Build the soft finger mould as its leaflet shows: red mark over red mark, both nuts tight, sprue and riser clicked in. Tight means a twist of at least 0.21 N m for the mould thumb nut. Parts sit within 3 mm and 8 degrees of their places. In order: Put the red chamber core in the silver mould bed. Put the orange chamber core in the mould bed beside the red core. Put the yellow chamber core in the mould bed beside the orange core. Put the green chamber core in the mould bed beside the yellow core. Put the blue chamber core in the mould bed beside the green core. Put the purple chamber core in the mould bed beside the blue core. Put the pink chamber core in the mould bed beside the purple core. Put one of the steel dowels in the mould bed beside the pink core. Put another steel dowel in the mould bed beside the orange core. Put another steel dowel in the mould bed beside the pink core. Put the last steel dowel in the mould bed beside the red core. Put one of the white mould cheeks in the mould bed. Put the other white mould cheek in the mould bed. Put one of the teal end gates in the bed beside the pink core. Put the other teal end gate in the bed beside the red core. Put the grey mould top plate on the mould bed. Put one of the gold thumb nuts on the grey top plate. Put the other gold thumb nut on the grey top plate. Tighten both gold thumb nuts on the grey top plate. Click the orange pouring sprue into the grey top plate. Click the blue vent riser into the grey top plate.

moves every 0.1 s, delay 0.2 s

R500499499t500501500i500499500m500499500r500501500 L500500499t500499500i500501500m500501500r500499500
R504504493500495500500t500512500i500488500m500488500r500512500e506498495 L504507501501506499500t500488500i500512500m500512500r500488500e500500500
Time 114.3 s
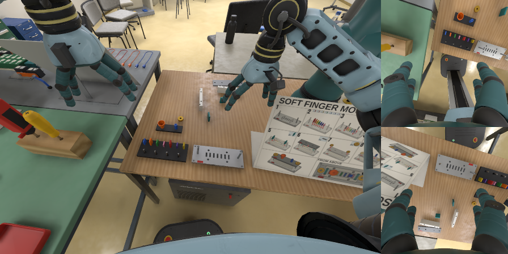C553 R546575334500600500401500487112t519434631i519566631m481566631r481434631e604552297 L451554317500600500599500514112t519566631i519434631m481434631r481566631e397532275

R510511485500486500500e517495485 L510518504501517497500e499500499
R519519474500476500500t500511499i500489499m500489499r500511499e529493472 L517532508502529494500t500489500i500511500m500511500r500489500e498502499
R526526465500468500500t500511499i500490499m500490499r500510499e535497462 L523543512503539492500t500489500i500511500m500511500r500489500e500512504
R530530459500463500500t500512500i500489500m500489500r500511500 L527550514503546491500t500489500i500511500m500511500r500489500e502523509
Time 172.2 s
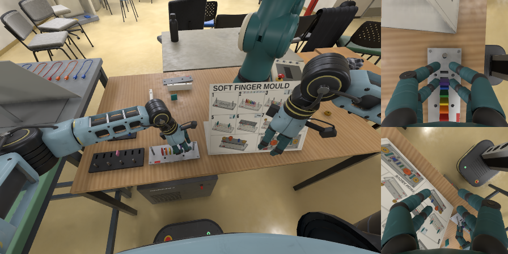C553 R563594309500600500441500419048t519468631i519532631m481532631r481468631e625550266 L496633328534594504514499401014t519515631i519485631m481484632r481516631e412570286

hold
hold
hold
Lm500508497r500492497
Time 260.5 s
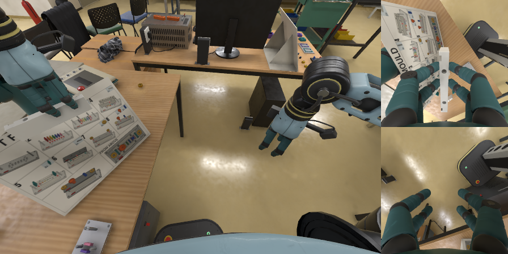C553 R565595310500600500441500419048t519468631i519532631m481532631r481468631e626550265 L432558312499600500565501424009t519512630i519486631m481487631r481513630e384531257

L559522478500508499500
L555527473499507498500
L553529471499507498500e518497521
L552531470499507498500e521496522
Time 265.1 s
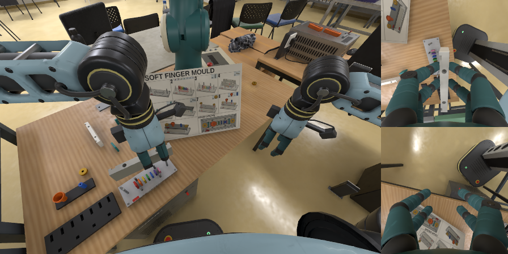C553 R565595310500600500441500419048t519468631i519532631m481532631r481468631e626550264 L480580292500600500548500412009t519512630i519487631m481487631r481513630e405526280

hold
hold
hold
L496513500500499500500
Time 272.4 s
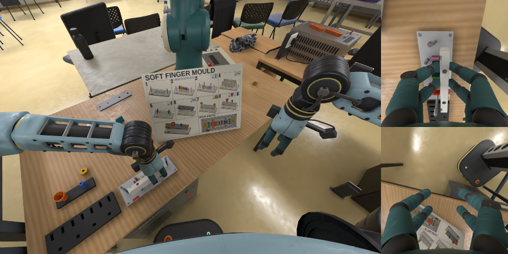C553 R564595310500600500441500419048t519468631i519532631m481532631r481468631e625550265 L471628298501600501562500421010t519513631i519487630m481487630r481513631e400549281

hold
L500499499
hold
hold
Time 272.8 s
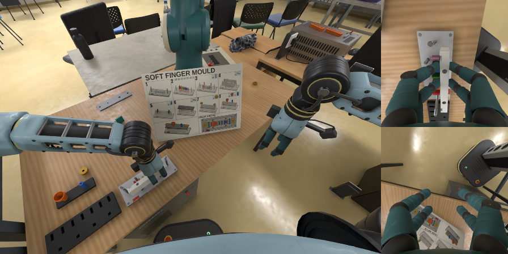C553 R564595310500600500441500419048t519468631i519532631m481532631r481468631e626550265 L471628298501600501562500421010t519513631i519487630m481487630r481513631e399549281

hold
L499497499
L499495499
L498495500
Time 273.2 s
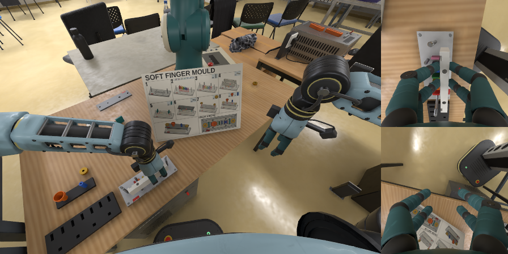C553 R564595310500600500441500419048t519468631i519532631m481532631r481468631e626550265 L471628298501600501562500421010t519513631i519487630m481487630r481513631e399549281

L498497500
L498499500
hold
hold
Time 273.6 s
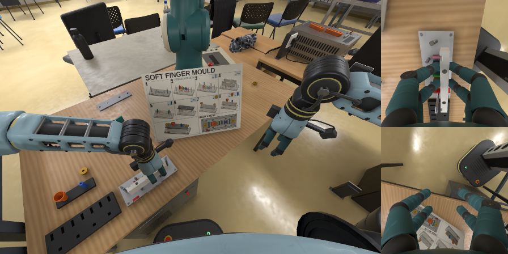C553 R564595310500600500441500419048t519468631i519532631m481532631r481468631e626550265 L470626298501600501562500421010t519513631i519487630m481487630r481513631e399548281

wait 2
L499501499
L499502499
L499503499
L500503499
L500503499
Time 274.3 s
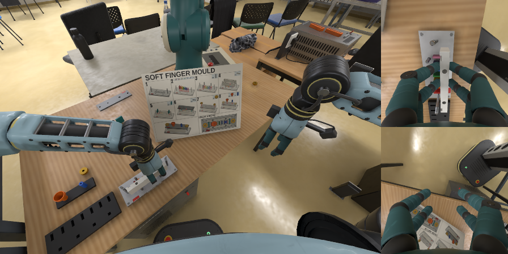C553 R564595310500600500441500419048t519468631i519532631m481532631r481468631e626550265 L470627298501600501562500421010t519513631i519487630m481487630r481513631e399548281

L499499499
hold
hold
L500500499
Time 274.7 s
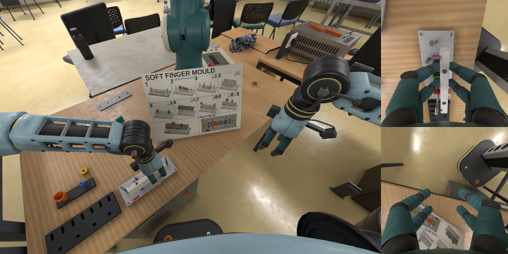C553 R564595310500600500441500419048t519468631i519532631m481532631r481468631e625550265 L470627298501600501562500421010t519513631i519487630m481487630r481513630e399549281

L500500499
hold
hold
L500499499
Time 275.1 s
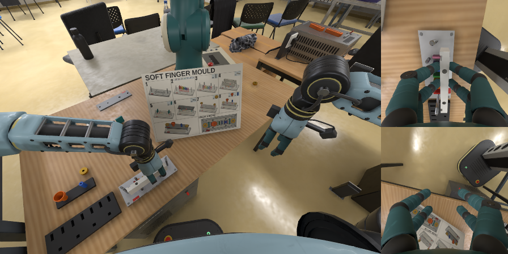C553 R564595310500600500441500419048t519468631i519532631m481532631r481468631e626550265 L470627298501600501562500421010t519513631i519487630m481487630r481513630e399549281

L500497499
L500496498
L501497497
L502499497
L502500497
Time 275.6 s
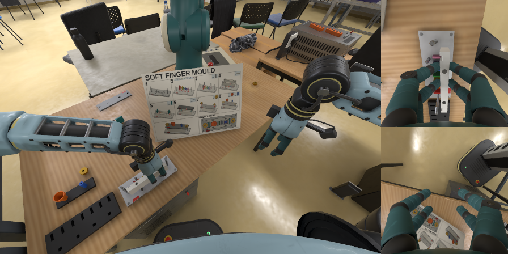C553 R564595310500600500441500419048t519468631i519532631m481532631r481468631e626550265 L470627298501600501562500421010t519513631i519487630m481487630r481513631e399548281

hold
L500499498
hold
hold
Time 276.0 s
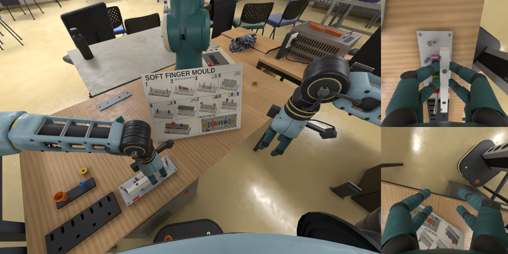C553 R564595310500600500441500419048t519468631i519532631m481532631r481468631e626550265 L471626298501600501562500421010t519513631i519487630m481487630r481513631e399548281

hold
L500500499
L500501499
L500502499
L499503499
L499503499
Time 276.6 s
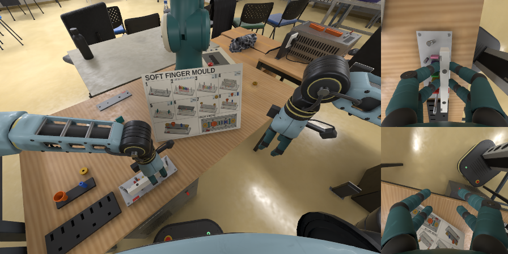C553 R564595310500600500441500419048t519468631i519532631m481532631r481468631e626550265 L471627297501600501562500421010t519513631i519487630m481487630r481513631e399549281

L499503499
L499499499
L500499499
hold
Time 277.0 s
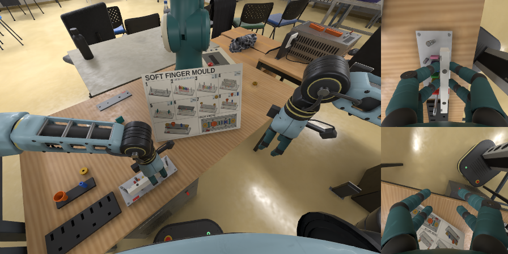C553 R564595310500600500441500419048t519468631i519532631m481532631r481468631e625550265 L471627298501600501562500421010t519513631i519487630m481487630r481513631e399549281

L500500499
hold
hold
L499498499
L499497500
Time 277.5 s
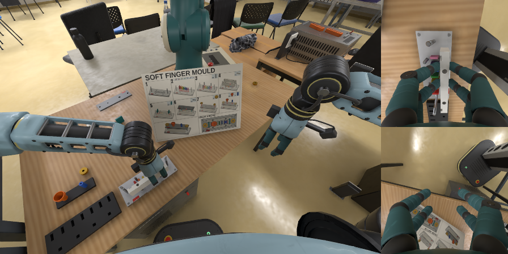C553 R564595310500600500441500419048t519468631i519532631m481532631r481468631e626550265 L471627297501600501562500421010t519513631i519487630m481487630r481513631e400549281

L499497501
L499498502
L498499502
L498499502
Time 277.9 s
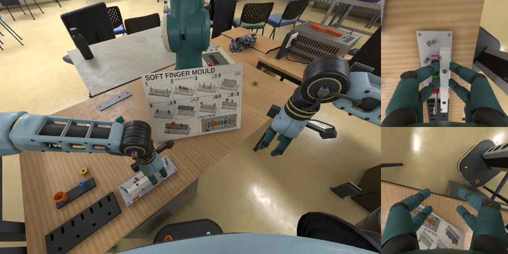C553 R564595310500600500441500419048t519468631i519532631m481532631r481468631e626550265 L471627298501600501562500421010t519513631i519487630m481487630r481513631e399549281

hold
hold
hold
hold
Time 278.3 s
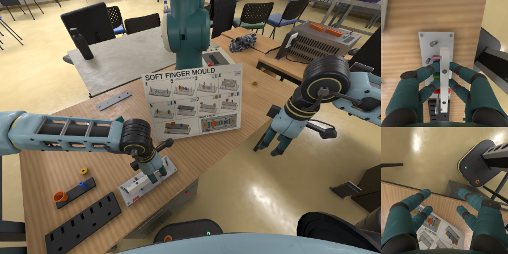C553 R564595310500600500441500419048t519468631i519532631m481532631r481468631e626550265 L471626299501600501562500421010t519513631i519487630m481487630r481513631e399549281

L500501499
L500502499
L500502499
L499502499
L499502499
L499503499
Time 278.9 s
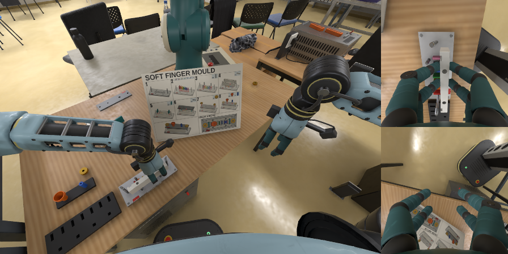C553 R564595310500600500441500419048t519468631i519532631m481532631r481468631e626550265 L471627299501600501562500421010t519513631i519487630m481487630r481513631e399549281

L499499499
hold
hold
hold
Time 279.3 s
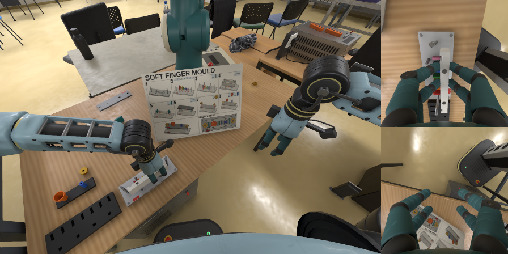C553 R564595310500600500441500419048t519468631i519532631m481532631r481468631e625550265 L471627299501600501562500421010t519513631i519487630m481487630r481513631e399549281

L500500499
hold
hold
L500498499
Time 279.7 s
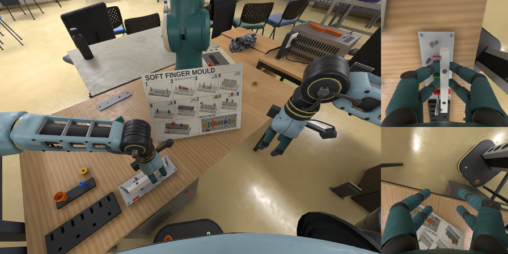C553 R564595310500600500441500419048t519468631i519532631m481532631r481468631e626550265 L471627299501600501562500421010t519513631i519487630m481487630r481513631e399549281

L500497499
L501497498
hold
L502499497
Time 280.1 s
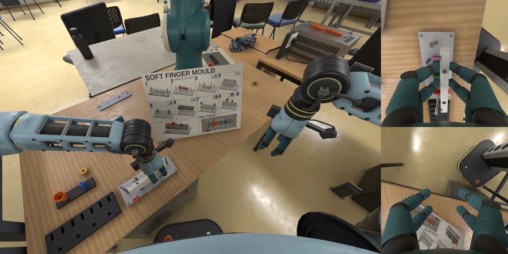C553 R564595310500600500441500419048t519468631i519532631m481532631r481468631e626550265 L471627299501600501562500421010t519513631i519487630m481487630r481513631e399549281

L502499497
hold
hold
hold
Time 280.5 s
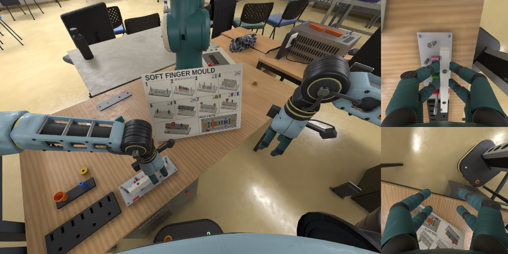C553 R564595310500600500441500419048t519468631i519532631m481532631r481468631e626550265 L472626298501600501562500421010t519513631i519487630m481487630r481513631e400549282

L499500499
L499501499
L499502499
L500502499
L500503499
L500503499
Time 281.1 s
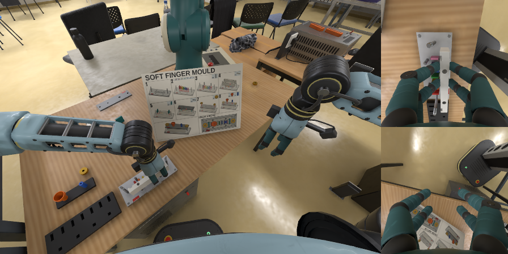C553 R564595310500600500441500419048t519468631i519532631m481532631r481468631e626550265 L472627298501600501562500421010t519513631i519487630m481487630r481513631e400549282

L499503499
L499499499
hold
hold
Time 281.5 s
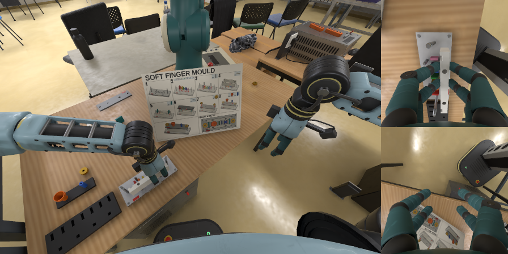C553 R564595310500600500441500419048t519468631i519532631m481532631r481468631e625550265 L472627298501600501562500421010t519513631i519487630m481487630r481513630e400549282

L500500499
Lt500482492i500530482
hold
hold
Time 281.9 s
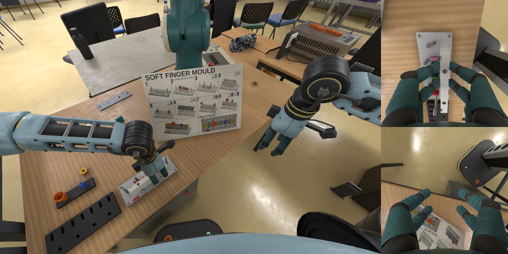C553 R564595310500600500441500419048t519468631i519532631m481532631r481468631e626550265 L472627298501600501562500421010t519513631i519487630m481487630r481513631e400549282

L498496499
L497493499
L497493500
hold
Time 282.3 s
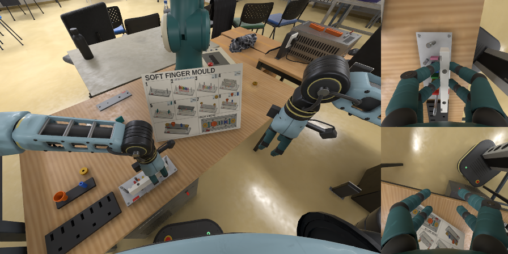C553 R564595310500600500441500419048t519468631i519532631m481532631r481468631e626550265 L472627298501600501562500421010t519513631i519487630m481487630r481513631e400549282

hold
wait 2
L499501498
L498503498499500500500
L498505498
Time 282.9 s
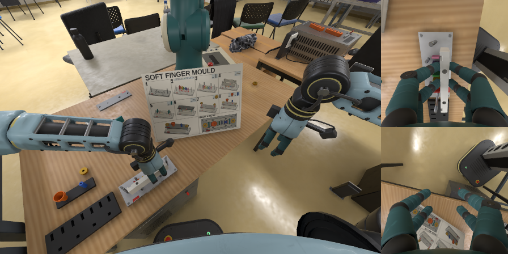C553 R564595310500600500441500419048t519468631i519532631m481532631r481468631e626550265 L471625298501600501562500421010t519513631i519487630m481487630r481513631e399548281

L498506499
L499506499
L499505499
L500505499
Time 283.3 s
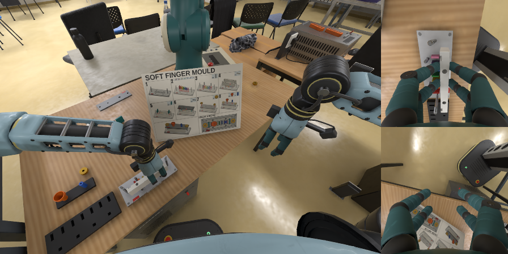C553 R564595310500600500441500419048t519468631i519532631m481532631r481468631e626550265 L471627298501600500562499421010t519513631i519487630m481487630r481513631e399549281

L500505499
L500506499
L499506499
L499505499
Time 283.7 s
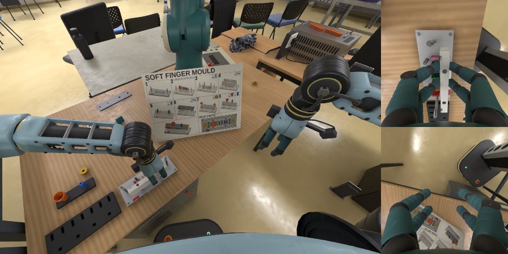C553 R564595310500600500441500419048t519468631i519532631m481532631r481468631e626550265 L471629298501600500562499421010t519513631i519487630m481487630r481513631e399550281

L499505499
L499505499
L500506499
L500506499
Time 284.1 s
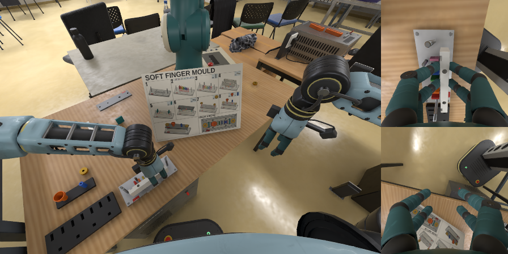C553 R564595310500600500441500419048t519468631i519532631m481532631r481468631e626550265 L471631298501600500562499421010t519513631i519487630m481487630r481513631e400551281

L500505499
L499503499
hold
L499499499
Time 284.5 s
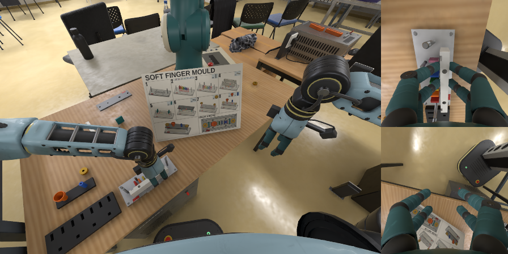C553 R564595310500600500441500419048t519468631i519532631m481532631r481468631e626550265 L471634298501600500562499422010t519513631i519487630m481487630r481513631e400553282

hold
hold
L500500499
hold
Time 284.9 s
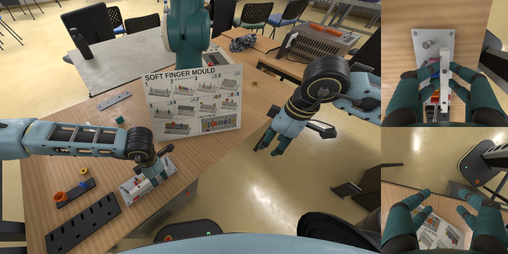C553 R564595310500600500441500419048t519468631i519532631m481532631r481468631e626550265 L470634298501600500562499422010t519513631i519487630m481487630r481513631e400553282

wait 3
Lt500488495i500520490m500520490r500480490
Lt500497499i500505498m500505498r500495498
Lt500502500i500498500m500498500r500501500
Lt500504500i500497500m500497500r500503500
Lt500507500i500494500m500494500r500507500
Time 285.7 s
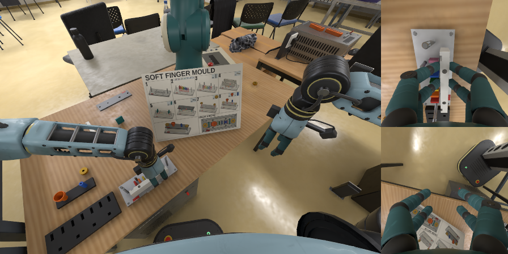C553 R564595310500600500441500419048t519468631i519532631m481532631r481468631e626550265 L471634298501600500562499421011t519513631i519487630m481487630r481513631e400553282

Lt500507500i500493500m500493500r500508500
Li500495500r500506500
Lt500502500m500497500r500503500
hold
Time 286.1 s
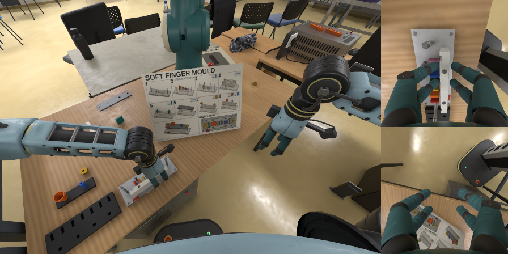C553 R564595310500600500441500419048t519468631i519532631m481532631r481468631e626550265 L471634298501600500562499421023t519520631i519481631m481481631r481519631e400553282

hold
L498488500
L494479503500498499500t500501500i500499500m500499500r500501500
L479477511500488500500
